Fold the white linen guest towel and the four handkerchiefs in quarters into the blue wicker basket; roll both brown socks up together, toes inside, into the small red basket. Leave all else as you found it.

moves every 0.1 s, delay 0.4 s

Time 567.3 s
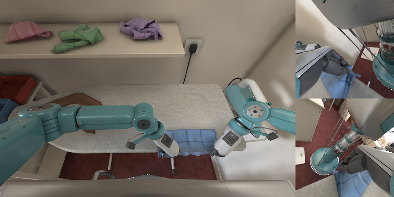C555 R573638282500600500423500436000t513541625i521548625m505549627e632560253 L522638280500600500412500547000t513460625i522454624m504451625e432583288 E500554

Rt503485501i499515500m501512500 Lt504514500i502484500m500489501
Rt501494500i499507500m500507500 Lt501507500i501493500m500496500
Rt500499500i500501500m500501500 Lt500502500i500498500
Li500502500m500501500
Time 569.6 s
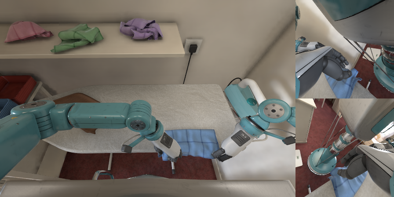C555 R574627278500600500415500448021t515528624i521565625m504565625e637551247 L520627277500600500409500540022t516472624i521435626m504435626e428580290 E500554

R501488508500513500500 L493489510500491500500
R501490509500513500500 L493490511500491500500
R501492509500512500500 L494492512500492500500
R501494509500510500500 L495495511500494500500
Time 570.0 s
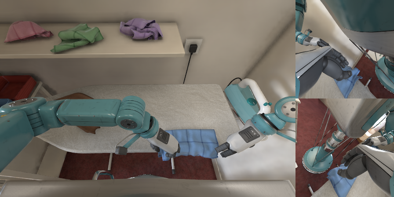C555 R575620279500600500406500465021t515528624i521565625m504565625e639544242 L517620279500600500404500528022t516472624i521435626m504435626e424578290 E500554

R501497508500508500500 L496497509500495500500
R500499505500505500500 L497498507500496500500
hold
R500500501500501500500
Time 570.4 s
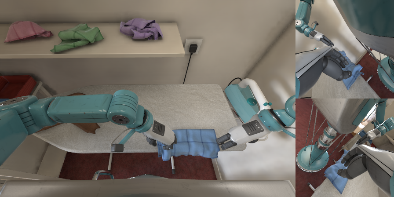C555 R575616283500600500402500482021t515528624i521565625m504565625e639540239 L515616283500600500401500516022t516472624i521435626m504435626e420576290 E500554

hold
hold
hold
hold
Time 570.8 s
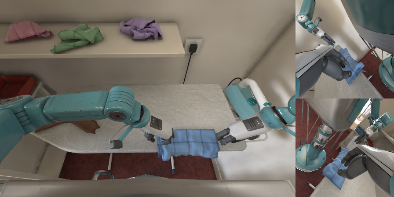C555 R575614285500600500400500492021t515528624i521565625m504565625e639540239 L513614286500600500400500510022t516472624i521435626m504435626e418576290 E500554

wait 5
Re500500498
Re500501499
Re500501499
Re499501499
Re499501499
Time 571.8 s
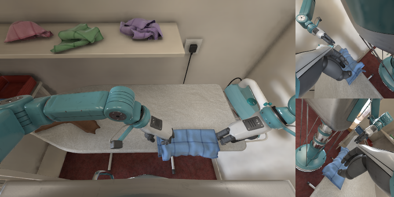C555 R575614286500600500400500493021t515528624i521565625m504565625e639540239 L513614286500600500400500510022t516472624i521435626m504435626e418576290 E500554

Re500503497
Re499517492
Re498523490
Re497528486
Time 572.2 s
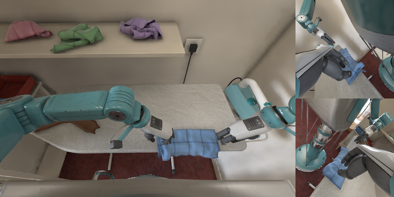C555 R576614285500600500400500493021t515528624i521565625m504565625e639540238 L513614286500600500400500510022t516472624i521435626m504435626e418576290 E500554

R501501499500501501500t500495500i500505500m500506500e497523487 L500501500t500505500i500495500m500495500
R500500499501503502500t500489500i500511500m500512500e499506491 L501500501t500506500i500494500m500494500
R498501498501505503500t500484500i500516500m500516500 L503501503500499500500
R496503497501508504500t500482500i500518500m500517500 L505501504
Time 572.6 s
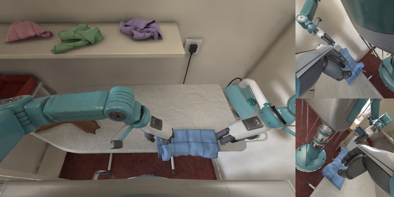C555 R575615285500600499400500492021t515529624i521565625m504565625e639545237 L513614286500600500400500510022t516472624i521435626m504435626e418576289 E500554

R496504496501511506500t500483500i500516500m500516500 L506501505500499500500
R496505495501512507500t500489500 L507501506500499500500
R495505494502513508500 L509501507500498500500
R494505495502514508500 L510502507
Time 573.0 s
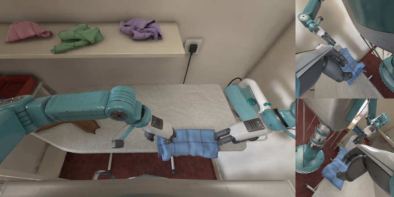C555 R575615285496600501400496498046t515517624i521578625m504578625e638550232 L514615287500600500400500509033t515477624i521430626m504429626e419576290 E500554

R494506495502514508500 L509503507500499500500
R494507495502514508500 L509503507500499500500
R494507495502514508500 L510503507500498500500
R493507495502514508500 L511503507
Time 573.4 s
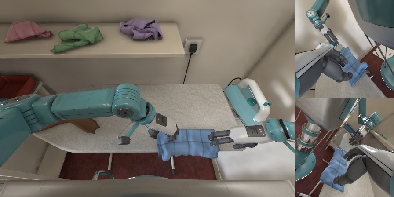C555 R573617283487599504402487514072t515504624i521590625m504590625e635558220 L517615289500600500400500507033t515477624i521429626m504429626e422576291 E500554

R492508495504513508500 L511503507500498500500
R492508495506511508500 L512503507
R492508495507511509500 L513504507501498500500
R491508494508511509500 L514504507501498500500
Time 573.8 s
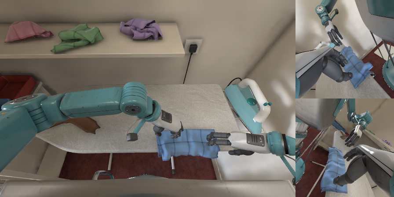C555 R570619281477597510410474534073t515503624i521591625m504591625e629566206 L521616292500600499400500505033t515477624i521429626m504429626e426577292 E500554

R490508494508511509500 L514504507500498500500
R490509495508511509500 L514505508500498500500
R490510495508511509500 L515505508500498500500
R490510494508510509500 L515506507500498500500
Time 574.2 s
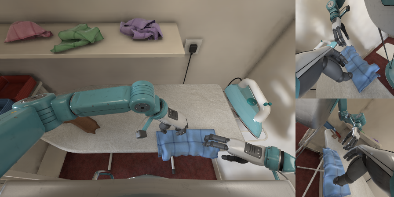C555 R566623280467592523421460547073t515503624i521591625m504591625e618572193 L526618296500600500400500503033t515477624i521429626m504429626e431577293 E500554

R489511494508510508500 L515506507501498499500
R488512496508511508500 L516507506501498499500
R489513497508511509500e460510493 L515508506500498500500
R489514497508511509500e468507497 L514509506500498500500
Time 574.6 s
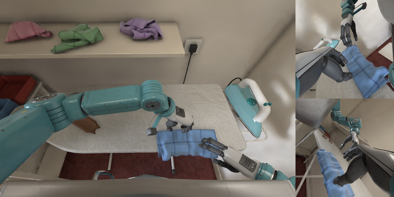C555 R561626278461583540436444553073t515503624i521591625m504591625e601578181 L533620299499600499400499500033t515477624i521429626m504429626e438578293 E500554

R489517497508511508500e467509501 L514509506500498500500
R489519498508510508500 L513511505500498500500
R489520501509509507500 L511514504
R490522504509509505500e476516515 L509517503
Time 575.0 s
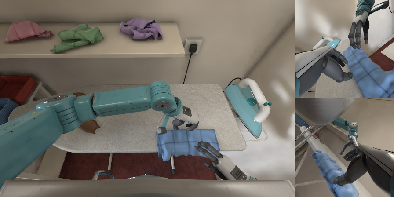C555 R556632276458570558456428554073t515503624i521591625m504591625e581583175 L540624302500600500400500496033t515477624i521429626m504429626e445578293 E500554

R492522505507507504500e488514515 L508517503
R495518504505505503500e494511513 L506513502e505499500
R496511503503503502500e497507509 L503508501e502497502
R498505501 Le500498501
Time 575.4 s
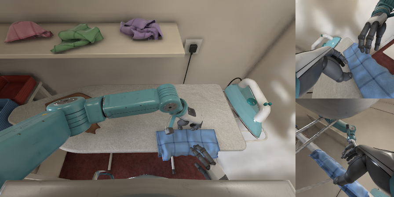C555 R551639277461556573473417549073t515503624i521591625m504591625e565589178 L546629304500600499400500494033t515477624i521429626m504429626e451580292 E500554

L500501500
hold
hold
L501504499
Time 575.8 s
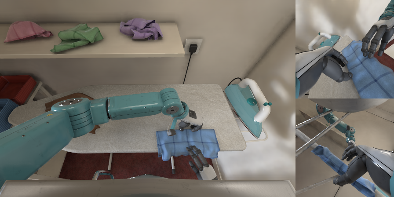C555 R549646278464549579480413545073t515503624i521591625m504591625e561594183 L547634305500600500400500494033t515477624i521429626m504429626e454580291 E500554

L501508499
L501510498501499500500
L501509499
L500505499
hold
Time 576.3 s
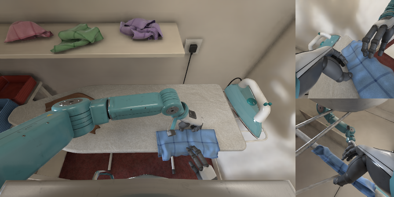C555 R549646278464550579480413545073t515503624i521591625m504591625e562594183 L548635305500600500400500494033t515477624i521429626m504429626e454580291 E500554

hold
hold
hold
L500502500
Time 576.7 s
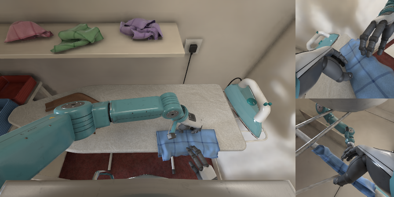C555 R549646278464550579480413545073t515503624i521591625m504591625e562594183 L548638304500600500400500493033t516477624i521429626m504429626e454582290 E500554

L500503500
L500504500
L500504500t499500500
hold
Li500499500
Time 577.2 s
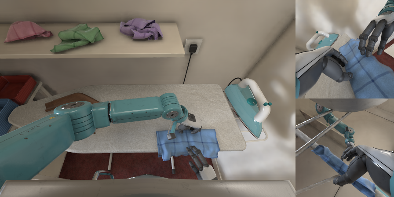C555 R549646278464550579480413545073t515503624i521591625m504591625e562594183 L548639304500600500400500493033t516477624i521429625m504429625e454582290 E500554

hold
Lt499499500m500499500
Li500498500
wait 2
Lt499497500i500500501m500501500
Lt500495500i500503500m500504500
Li500504500m500505500
Lt500495500i500505500m500505500
L499504500t500495500m500505500
Lt500494500i500505500m500505500
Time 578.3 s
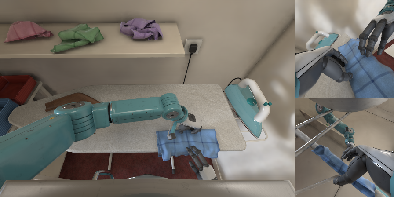C555 R549646278464550579480413545073t515503624i521591625m504591625e562594183 L548639304500600501400500493033t515477624i521430625m504430625e455582290 E500554

Lt500494500i500506500m500505500
Lt500494500i500506500m500505500
Lt500493499i500502499m500505500
Lt500493499m500505500
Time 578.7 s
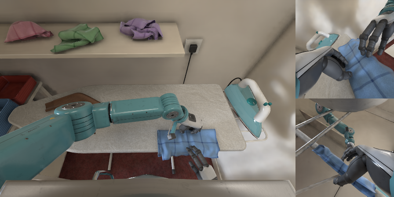C555 R549646278464550579480413545073t515503624i521591625m504591625e562594183 L548639304500600501400500493024t515473625i521432626m504436625e455582289 E500554

Li500501499m500505500
Lt500495500i500501500m500505500
Lt500495500m500505500
L499505501t500495500m500506500
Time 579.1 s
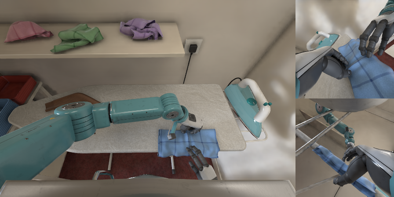C555 R549646278464550579480413545073t515503624i521591625m504591625e561594183 L549639304501600501400501493015t515468625i521434626m504442625e455582289 E500554

Lt500497500m500506500
L499505501500500500500t500493498i500504499m500502499
L499504500t501481493i499512497m501505497
Lt503470487i499519494m501508495
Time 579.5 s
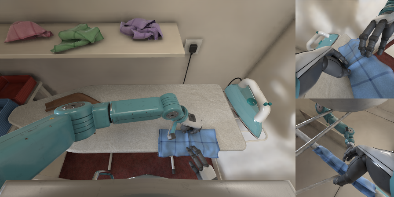C555 R549646278464550579480413545073t515503624i521591625m504591625e562594183 L548639304500600501400500493009t515465625i521434626m504448626e455582290 E500554

Lt504468485i499519493m501510494
L499503500t503472486i499515494
hold
L499504500
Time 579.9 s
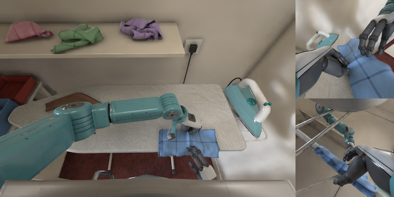C555 R549646278464550579480413545073t515503624i521591625m504591625e562594183 L548639304500600501400500493002t515462624i521438625m504451625e454582290 E500554

hold
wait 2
L499505499
hold
hold
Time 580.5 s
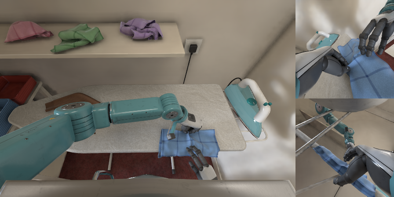C555 R549646278464550579480413545073t515503624i521591625m504591625e562594183 L548639304501600501400501494000t518457623i520442624m506451625e454582289 E500554

L499504500
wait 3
R499501502t500495500i500505500m500505500
R498501503t500490500i500510500m500510500e504501501
R497501504t500490500i500510500m500510500e507501501
R497501504m500507500e506501501
R498501504i500502500e502501502
R498501504t500499500e500502502
R497502504e499502502
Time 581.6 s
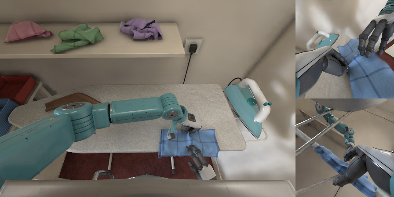C555 R549646279464549579480413545078t515500624i521593625m504593625e562594184 L548639305501600501400501494000t518457623i520442624m506451625e454582289 E500554

R497501504e499502502
R498501503e499501502
R498501503e499501502
Re499501501
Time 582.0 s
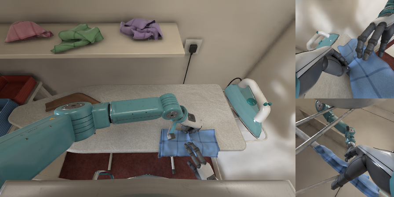C555 R548646280464550579480413545095t515492624i521602625m504602625e564595184 L548639305501600501400501494000t518457623i520442624m506451625e454582289 E500554

R499500501500501499500
hold
R500500500500500500500
R501501501
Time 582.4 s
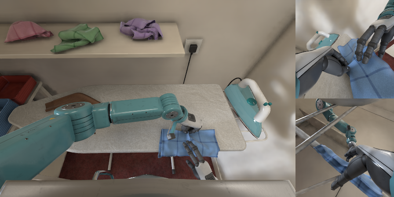C555 R546647282464550579480413545096t515491624i521602625m504602625e563595186 L548639305501600501400501494000t518457623i520442624m506451625e454582289 E500554

R501501506
R501500511
R501499513
R501499512
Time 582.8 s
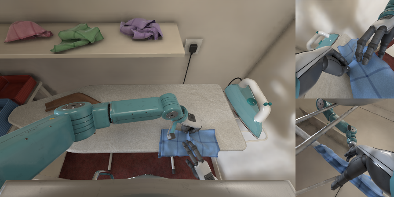C555 R546647282465550579479413545096t515491624i521602625m504602625e562595185 L548639304501600501400501494000t518457623i520442624m506451625e454582289 E500554

R500500509
R500500507
R500499505
R501498503
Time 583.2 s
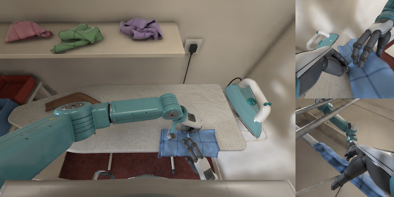C555 R546647285464550579479413545096t515491624i521602625m504602625e563597188 L548639304501600501400501494000t518457623i520442624m506451625e454582289 E500554

R500495501
R500492500
R500491500e506496495
R500490500500500501500e506496495
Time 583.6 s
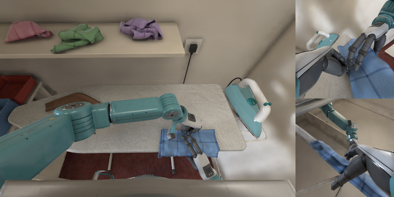C555 R546646289465550579479413545096t515491624i521602625m504602625e563598189 L548639304501600501400501494000t518457623i520442624m506451625e454582289 E500554

R500491499e503496494
R500493497e500496494
R500494494e500495493
R501494493e499494493
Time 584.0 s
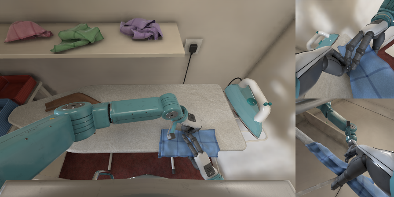C555 R546644289465550579479413545096t515491624i521602625m504602625e564597188 L548639304501600501400501494000t518457623i520442624m506451625e455582289 E500554

R500493494e499494493
R500492495e500495493
R500492496e500495493
R500492497e500495494
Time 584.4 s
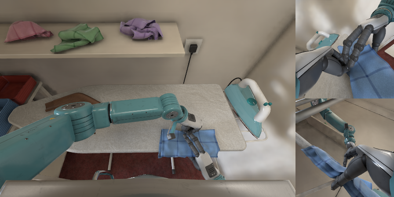C555 R546640288464550579480413545096t515491624i521602625m504602625e565595185 L548639304501600501400501494000t518457623i520442624m506451625e454582289 E500554

R500492498e501495495
R500492499e501496496
R500491500e501496496
R500491501e501497496
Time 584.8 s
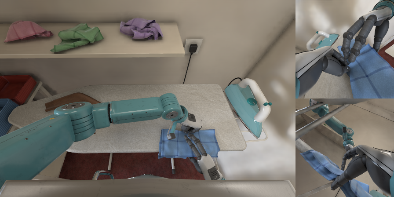C555 R546636285464550579480413545096t515491624i521602625m504602625e565592182 L548639304501600501400501494000t518457623i520442624m506451625e454582289 E500554

Re501498498
hold
R501500500
hold
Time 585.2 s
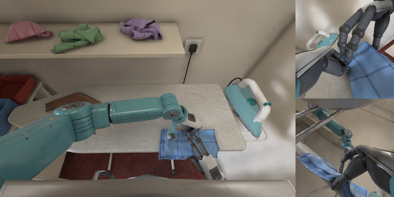C555 R546633285464549579480413545096t515491624i521602625m504602625e565591180 L548639304501600501400501494000t518457623i520442624m506451625e454582289 E500554

hold
hold
hold
hold
Rt500501500i500499500m500499500
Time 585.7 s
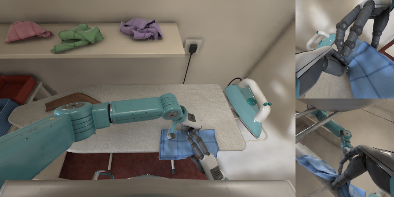C555 R546632285464549579480413545096t515491624i521602625m504602625e566590179 L548639305501600501400501494000t518457623i520442624m506451625e454582289 E500554

R500501500t500505500i500494500m500495500
R501502499
R501503499i500495500m500495500
R501503499i500495500m500495500
R501502499i500495500m500495500
R501502499t500501499i500495500m500495500
R501503499t500504500i500495500m500495500
R501503499t500505500i500495500m500495500
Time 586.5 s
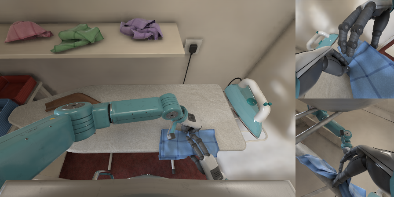C555 R547633285464549579480413545084t515497626i521595625m504597625e566590180 L548639305501600501400501494000t518457623i520442624m506451625e454582289 E500554

R501502499t500505500i500495500m500495500
R501502499t500504500i500495500m500495500
R501503499t500504500i500495500m500495500
R501503499t500505500i500495500m500495500
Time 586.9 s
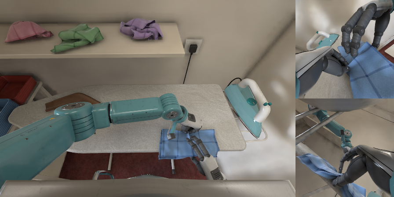C555 R547634284464549579480413545077t515498624i521590625m504591625e565591180 L548639305501600501400501494000t518457623i520442624m506451625e454582289 E500554

R501502499i500495500m500495500
R501502498t500505500i500495500m500495500
R501503498t500505500i500495500m500495500
R501503499t500505500i500495500m500495500
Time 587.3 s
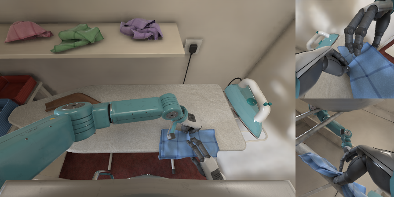C555 R547635283464549579480413545064t515504624i521583625m504584625e565591180 L548639305501600501400501494000t518457623i520442624m506451625e454582289 E500554

R501503500t500505500i500495500m500495500
R501502499499499499500t500505500i500495500m500495500
R501502499t500505500i500495500m500495500
R501503499500500500500t500505500i500495500m500495500
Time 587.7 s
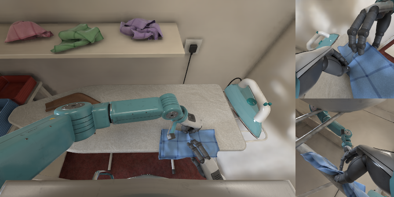C555 R548636283464549579480413545053t515510624i521577625m504578625e565591180 L548639305501600501400501494000t518457623i520442624m506451625e454582289 E500554

R501503499t500505500i500495500m500495500
R501502499t500505500i500495500m500495500
R501502499t500505500i500495500m500495500
R501503499t500505500i500495500m500495500
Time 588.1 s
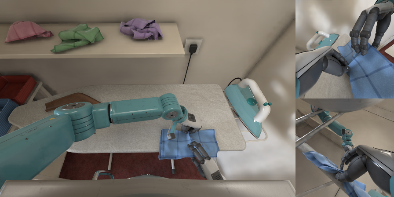C555 R548637282464550578479414546043t515515624i521571625m504573625e566591180 L548639304501600501400501494000t518457623i520442624m506451625e454582289 E500554

R501503499t500505500i500495500m500495500
R501502499t500505500i500495500m500495500
R501502499t500506500i500495500m500495500
R501503499t500506500i500495500m500495500
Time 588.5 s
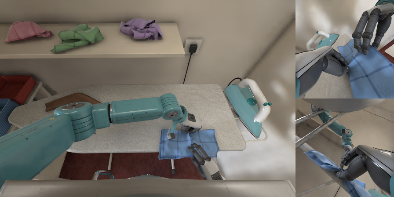C555 R548638282464550579479413545029t515521625i521565625m504566625e565591180 L548639305501600501400501494000t518457623i520442624m506451625e454582289 E500554

R501503499t500506500i500494500m500495500
R501502499t500506500i500494500m500495500
R501502499t500506500i500494500m500495500
R501502499t500506500i500494499m500495500
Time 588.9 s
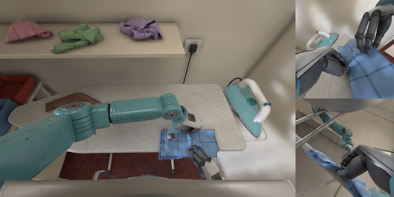C555 R549639281464550579479413545017t515527625i521559626m504560625e565591181 L548639304501600501400501494000t518457623i520442624m506451625e454582289 E500554

R501502499t500506500i500494499m500495500
Rt500506500m500495500
Rt500507500i500496499m500494500
Rt500505499i500497499m500498499
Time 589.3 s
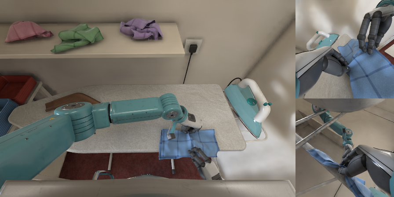C555 R549640280464550579479413545004t515534625i521552626m504554625e565592181 L548639304501600501400501494000t518457623i520442624m506451625e454582289 E500554

Rt501517495i498489496m500493497
Rt502529488i497481492m501489494
Rt504536482i497476488m501486492
hold
